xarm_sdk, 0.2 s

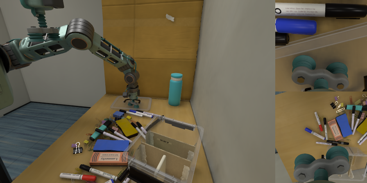R 505 -22 1144, 0 0 -100, 0 100 0, 40. L 578 445 750, 0 11 -99, -89 46 5, 0. Camera 763 -299 1157, -19 91 -38, 98 20 -1
right.set_servo_cartesian([505.4, -22.2, 1144.2, 180.0, 0.0, 180.0])
right.set_gripper_position(850)
left.set_servo_cartesian([577.8, 445.3, 749.8, 177.0, 5.3, -117.5])
left.set_gripper_position(0)

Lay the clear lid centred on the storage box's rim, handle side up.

right.set_servo_cartesian([505.3, -22.0, 1144.3, 180.0, 0.0, 180.0])
left.set_servo_cartesian([577.8, 445.2, 765.9, 176.9, 5.6, -117.4])
